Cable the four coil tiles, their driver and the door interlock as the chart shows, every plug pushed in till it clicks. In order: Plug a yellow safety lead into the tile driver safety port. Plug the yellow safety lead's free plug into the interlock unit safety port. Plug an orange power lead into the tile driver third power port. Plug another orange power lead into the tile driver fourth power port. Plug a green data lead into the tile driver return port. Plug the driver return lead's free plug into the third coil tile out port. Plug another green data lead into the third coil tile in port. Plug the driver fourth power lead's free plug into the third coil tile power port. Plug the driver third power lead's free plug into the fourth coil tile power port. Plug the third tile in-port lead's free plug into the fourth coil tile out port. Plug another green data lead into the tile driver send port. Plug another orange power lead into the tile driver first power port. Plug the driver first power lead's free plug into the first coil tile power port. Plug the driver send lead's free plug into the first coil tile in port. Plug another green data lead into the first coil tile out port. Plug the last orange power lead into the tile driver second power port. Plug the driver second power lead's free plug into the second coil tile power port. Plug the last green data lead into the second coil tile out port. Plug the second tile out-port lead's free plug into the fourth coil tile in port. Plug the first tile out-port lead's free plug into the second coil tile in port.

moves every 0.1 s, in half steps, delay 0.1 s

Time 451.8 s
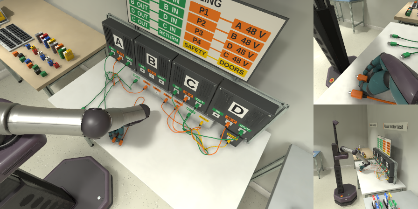C555 R447736356477582447409500540007t516531624i515562626m507543574r490540566l479539560e452632324

Rt499504500i500494500
Rt499503499i500496499
Rt500510497i502489496m500500498r500500498l500501498
Rt501518493i503483492m500500497r500500497l501500497
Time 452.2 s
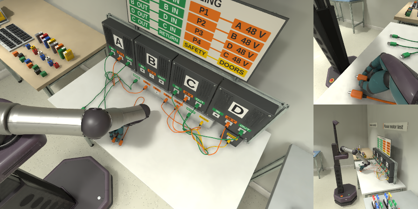C555 R447736356477582447409500540004t516532625i516558626m507543574r490540566l479539559e452632324

Rt501515495i503487495m500500497l501500497
Rt500509497i501493497m500500497r500500497l501501497
Rm500500497r500500497l501500497
Rt500508498i501492497m500500497l500500498
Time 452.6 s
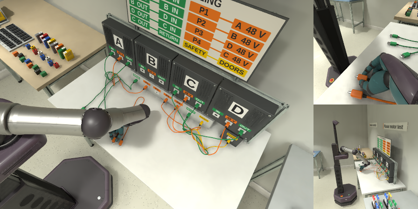C555 R447736356477582447409500540003t516533624i516559625m507544570r490540562l479540555e452633324

Rm500500497r500500497l500500498
hold
Rm500500497r500501497l500501498
hold
R498494499m500500497l500501498
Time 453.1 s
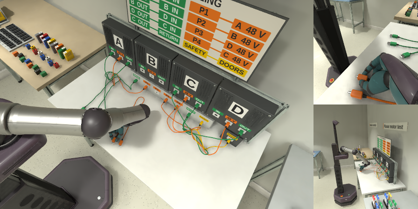C555 R447736356477582447409500540003t516533624i516559625m507544566r490541558l479540553e452633324

R498474499m500501498r499501499
R498448499
R498426499
R498422499m500501499r500501499l500501500
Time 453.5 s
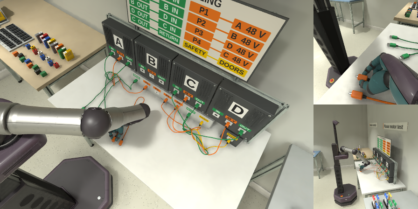C555 R447731356477582447408500540004t515533624i516558625m507545563r490542557l478541551e452628323

R499440498
hold
hold
R496494499499500502500
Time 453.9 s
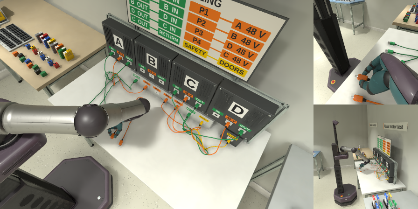C555 R447722356477582447408500540004t515533624i516558625m507545563r490542556l478542551e451622321

hold
hold
B500499500
B500494500
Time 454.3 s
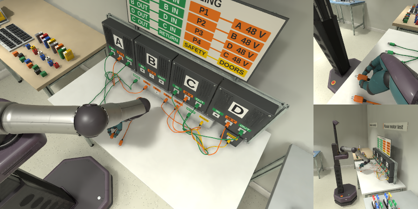C555 R447722356476582447408500540004t515533624i516558625m507545563r490542556l478542551e452622321

Rt502508498r500501499 B500484500
R501500498 B499471500
B499460500
B499450500
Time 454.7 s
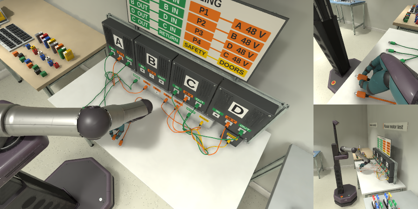C555 R453722351477581447408500540004t516533624i516558625m507545563r490543556l478542551e460622314

B499443500
B498438501
B498435501
B498434500
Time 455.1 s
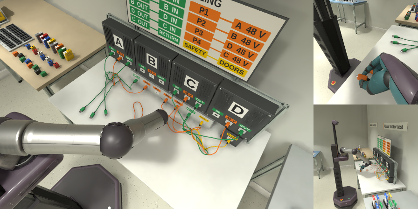C555 R473722336476581447408500540004t516533624i516558625m507545563r490543556l478542551e480622299

B498435500
B499438500
B499444500
B499452500
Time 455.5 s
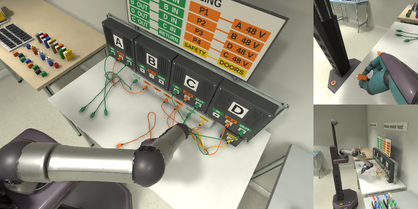C555 R495722319476582447408499540004t516533624i516558625m507545563r490543556l478542551e502622282

B499461500
B499472500
B499484500
hold
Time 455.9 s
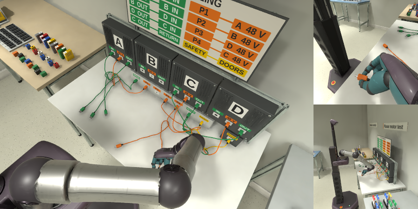C555 R507722310476582447408499540004t516533624i516558625m507545563r490543556l478542551e512622274

hold
hold
hold
hold
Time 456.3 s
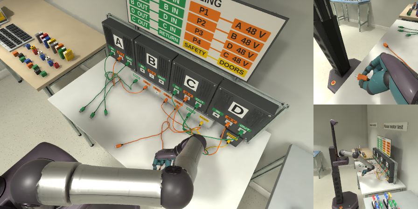C555 R507722310477582447408500540004t516533624i516558625m507545563r490543556l478542551e512622274

R498498499
hold
hold
hold
R497498503500498500500
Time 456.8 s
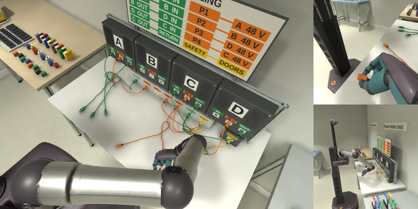C555 R507722310476582447408500540004t516533624i516558625m507545563r490543556l478542551e512622274

R495496511500492500500
R492494521500484500500
R490492537500472500500
R489488549500462500500
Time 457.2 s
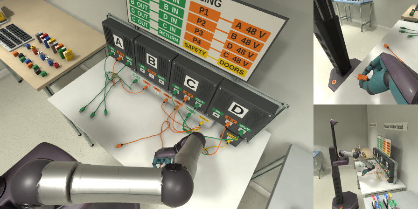C555 R506721312480581446406499534004t516533624i516558625m507545563r490543556l478542551e512622278

R487488555500458500500
R486486552500458500500
R487488548501460498500t501509497i500493498
R488488544501464498500
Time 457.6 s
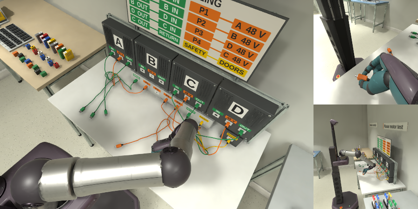C555 R505720320493582443401499511004t516533624i516558625m507545563r490543556l478542551e511622290

R488490544500466500500
R488490542500466500500
R488488542500466500500
R488488542500466500500
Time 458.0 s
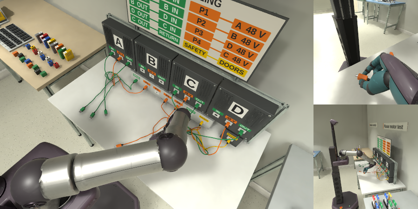C555 R504718327504582442400499493004t517534624i516559625m507545563r490543556l478542551e509621299

R488488542500466500500i501491497
R489490541500466500500
R489490541500466500500
R491490541501466498500
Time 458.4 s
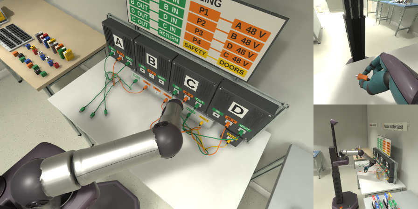C555 R503717334514582444403499474004t517534624i516559625m507545563r490543556l478542551e507621307

R489488541501466498500
R491488541501466498500
R489488541500466500500
R489490541500466500500
